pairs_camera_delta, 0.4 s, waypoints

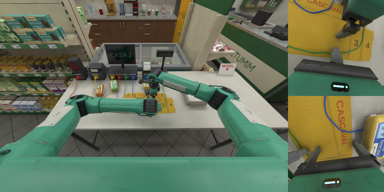R 66 8 755, 0 65 76, 0 -76 65, 110. L 63 92 680, 15 19 97, 98 -12 -13, 0. Base. Head 0 50. Camera 597, 0 -64 -77

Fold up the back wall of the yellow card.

R: position x=+0 y=+3 z=-5 rotation rx=-1.3 ry=-0.2 rz=-0.2 | L: position x=+0 y=+4 z=+10 rotation rx=-0.2 ry=+0.0 rz=+0.0 | base forward=+0 left=+0 turn_left=+0.0
